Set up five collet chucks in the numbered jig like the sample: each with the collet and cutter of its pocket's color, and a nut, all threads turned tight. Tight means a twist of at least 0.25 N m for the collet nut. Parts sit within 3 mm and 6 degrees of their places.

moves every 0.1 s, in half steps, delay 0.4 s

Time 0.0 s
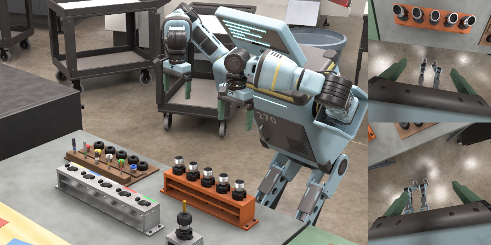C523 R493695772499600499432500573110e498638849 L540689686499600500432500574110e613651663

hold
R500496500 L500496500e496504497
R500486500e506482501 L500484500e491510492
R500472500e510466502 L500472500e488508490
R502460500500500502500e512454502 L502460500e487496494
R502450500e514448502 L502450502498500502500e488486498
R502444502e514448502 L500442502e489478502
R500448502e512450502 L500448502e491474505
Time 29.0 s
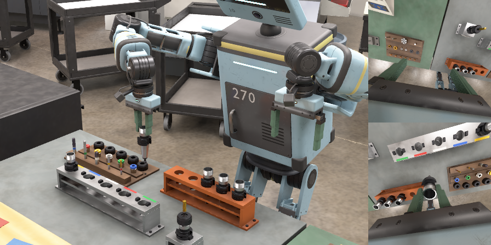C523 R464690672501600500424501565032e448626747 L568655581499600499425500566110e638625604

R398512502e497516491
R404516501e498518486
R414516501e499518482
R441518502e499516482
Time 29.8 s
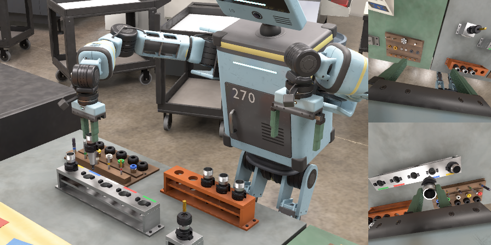C523 R421697674501600499425501566032e445635748 L568655580500600499425500566110e638625603

R502496498
hold
hold
hold
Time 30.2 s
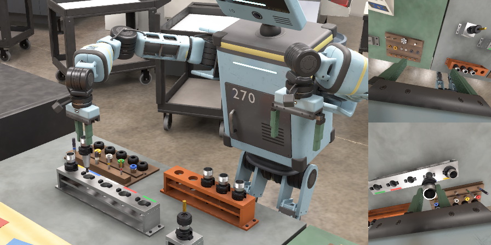C523 R418699674501600499425501566032e445637746 L568655580500600499425500566110e638625603

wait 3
R502496498
hold
R502496500
hold
R500498500
R500514500502500498500
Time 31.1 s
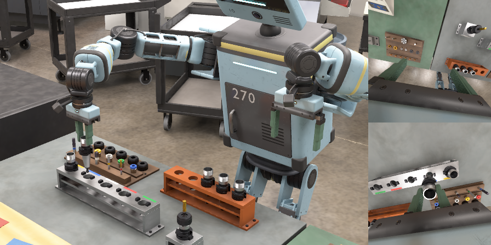C523 R419699674501600499424501566032e445637746 L568655580500600499425500566110e638625603

R500534498
R500556498
R500566500
R502566502
R500556502
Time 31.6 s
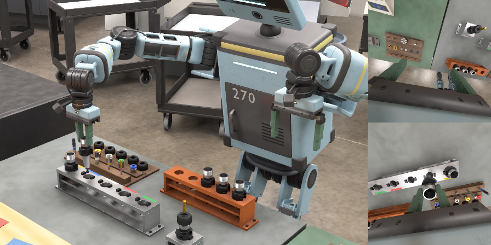C523 R419700674501600500425501566032e445637745 L568655581500600499425500566110e638625603

R500540500e501516492
R502526500e501508492
R502510500e501502496
Re498500498
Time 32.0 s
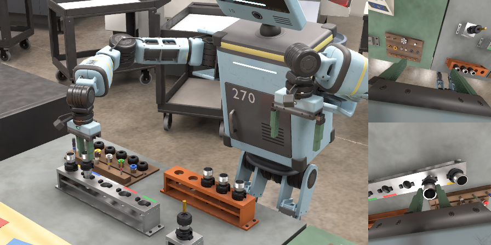C523 R419714674501600501425501566032e444644744 L568655580500600500425500566110e638626603

R500500500
hold
R500504500500500498513
hold
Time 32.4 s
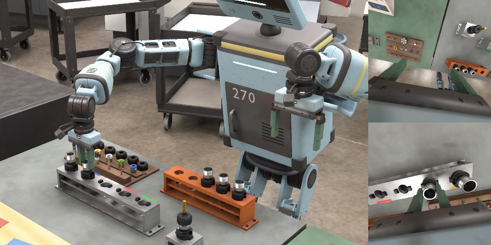C523 R419721674501600500425501566032e445647743 L568655581500600499425500566110e638625604

hold
R500500500
R502498502
R512496512
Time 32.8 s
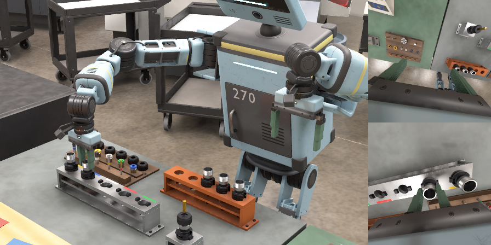C523 R418721674502600500425501566033e445647743 L568655581500600499425500566110e638625603

R524494525
R546490537
R568486538500500500503
R586486521e498476536
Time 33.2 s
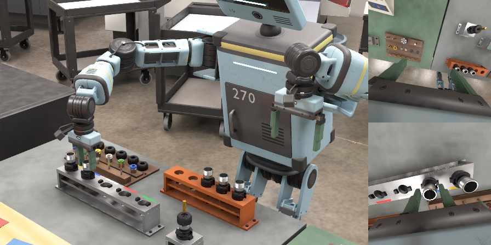C523 R419721674502600500425501566045e445647743 L568655580500600500425500566110e638626603

R597486501500500500500
R602486483
R601488477
R600488475500500500500e506484465
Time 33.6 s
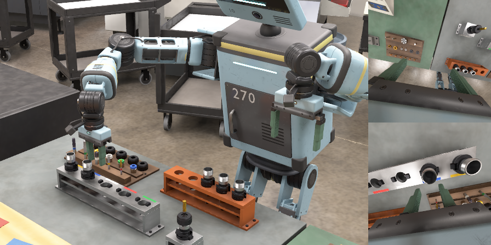C523 R428720681502600500425501566046e443644753 L568655581500600500425500566110e638626603

R600490475e509482459
R602490473e512486453
R600488473e515486450
R600490475e518488444
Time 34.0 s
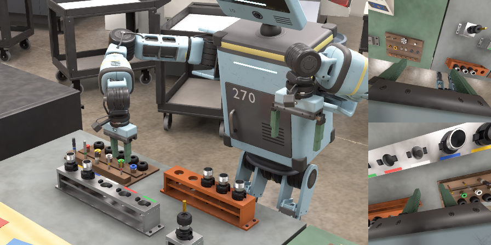C523 R449717678501600500425501566048e443641752 L568655580500600500425500566110e638625603

R600490473e521488441
R600488473498500500500e525488437
R600490475e530490434
R600488475e534490431
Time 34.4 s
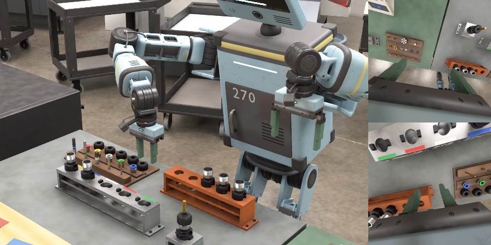C523 R471715673501600500425500566048e446637742 L568654581499600499425500566110e638625604

R600490473e541490430
R594496476500500500500
R583498476
R562508484
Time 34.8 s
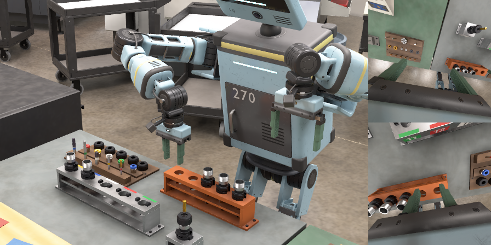C523 R493713667501600500425501566048e451635728 L568655580500600500425500566110e638625603

R538510490
R517506497
R504502499
hold
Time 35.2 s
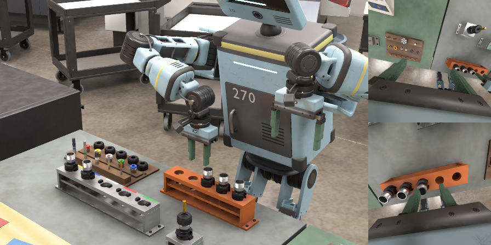C523 R513711662500600500425500566048e461633714 L568655580500600499425500566110e638625603

hold
hold
hold
hold
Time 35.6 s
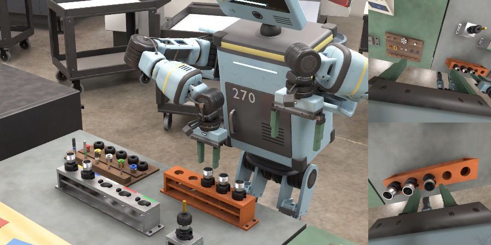C523 R518713661500600500425500566048e464635710 L568655581500600499425500566110e638625603

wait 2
R498512502
R500522502
R500528500
R500528498
R500528500e503510494
R500524502
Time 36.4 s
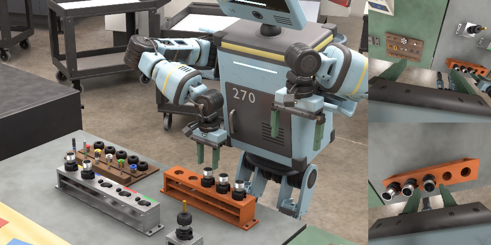C523 R518714661501600500425500566048e463635710 L568655581499600499425500566110e638625603

R500512500
hold
R500500500
R500500500500500500460
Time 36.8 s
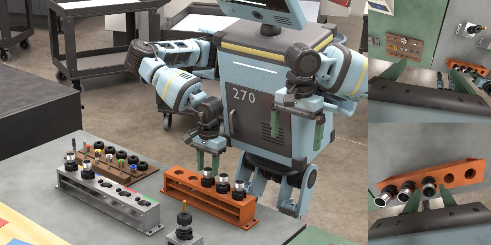C523 R518720661500600500425500566048e464638709 L568655580500600499425500566110e638625603

R500500500500500500460
R500500500500500500460
hold
R500498502
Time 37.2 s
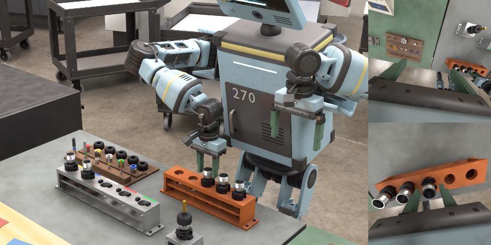C523 R518721661501600500425501566047e464639708 L568655580500600499425500566110e638625603

R500482502
R500460500
R498426500
R498400498
R496388497e500438524
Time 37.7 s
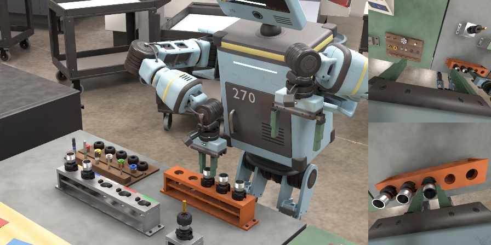C523 R518721661501600500425501566032e464639708 L568655580500600500425500566110e638625603

R486392498e497440530
R460406497
R429428498
R405462500
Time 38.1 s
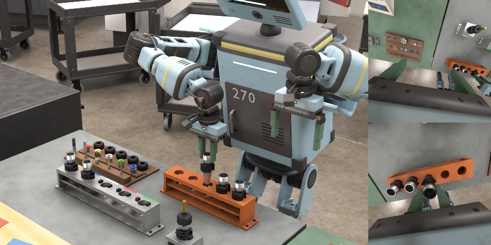C523 R518705661501600500425500566032e463632711 L568654581499600499425500566110e638625604

R392490499
R391508499
R391510499e472518544
R391512499e477516539
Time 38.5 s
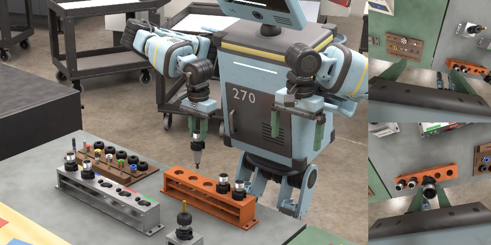C523 R507687661501600500424501565032e460623719 L568655580499600500425500566110e638625603

R391512499e480518533
R391512499e483520526
R391512499500500500500e486522520
R391514499e491520515
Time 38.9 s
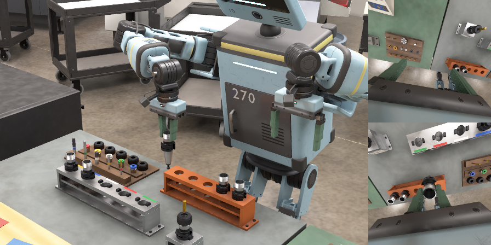C523 R483689661501600500424501566032e453627730 L568655580499600499425500566110e638626603

R392514499e493520507
R399514498500500500500e496518499
R407520500e497520491
R433516498e499514492
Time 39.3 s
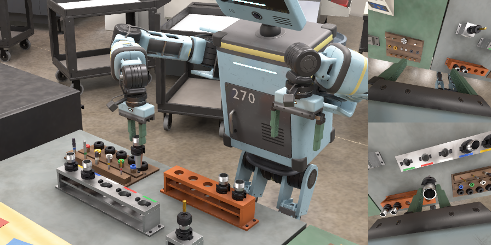C523 R459692660501600500424501566032e449632736 L568655581499600499425500566110e638626603

R462516499e499514492
R484508499e501506494
Re501498496
R502496498
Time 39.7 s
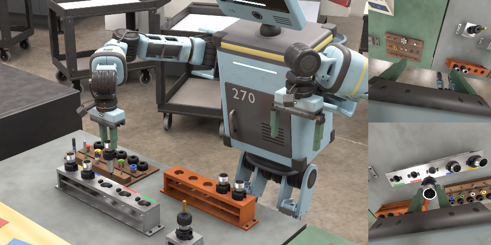C523 R438697660502600500425501566032e448636736 L568655580500600499425500566110e638625603

hold
hold
hold
hold
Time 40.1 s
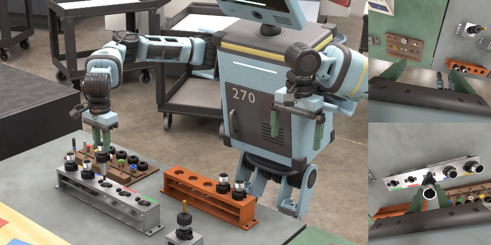C523 R434699660501600500425501566032e448638736 L568655580499600499425500566110e638625604

hold
hold
hold
R502496500
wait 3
R502514500502500500500
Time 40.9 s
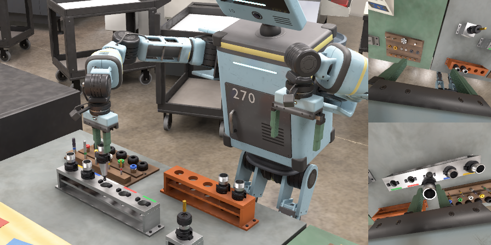C523 R435699660502600500425501566032e448638735 L568655580500600499425500566110e638626603

R502534498
R502558500
R500568500
R502566502e499528494
R502554500e501522492
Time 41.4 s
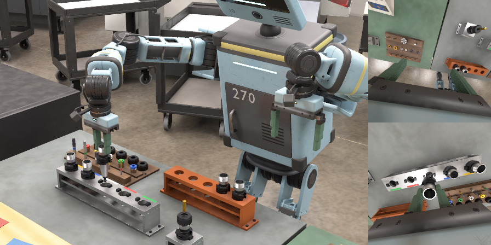C523 R435701660501600501425500566032e448639735 L568655581500600499425500566110e638625603

R502538500e501518494
R500526500e501514496
R500512500e500506498
hold
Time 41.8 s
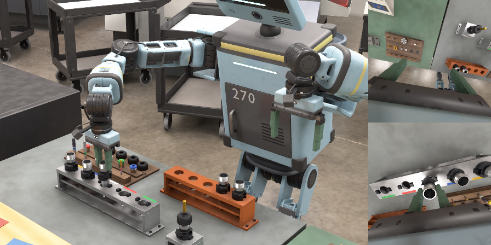C523 R435716660501600501425500566032e447645734 L568655580500600499425500566110e638626603

hold
R502502500500500500513
hold
hold
